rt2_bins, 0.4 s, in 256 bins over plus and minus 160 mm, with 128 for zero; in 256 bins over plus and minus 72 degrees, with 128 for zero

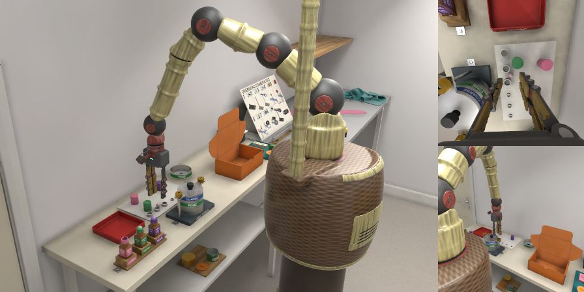R 512 351 76, 0 1 -100, 96 27 0, 42. Base. Camera -751 1131 913, 69 -60 -40, -65 -76 1

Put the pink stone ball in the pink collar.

0 128 128 127 127 128 127 174 128 128 128
